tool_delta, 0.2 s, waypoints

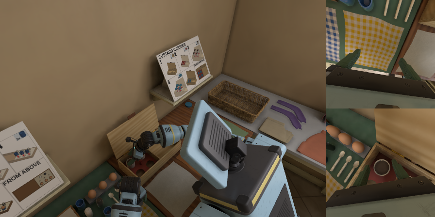R -200 1045 754, -55 84 -2, -4 0 100, 63. L -130 992 435, 0 100 0, 67 0 75, 110. Base. Camera 1141, 0 65 76, 100 0 0

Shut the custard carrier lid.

R501502470497501504506 L500500500 B500500500
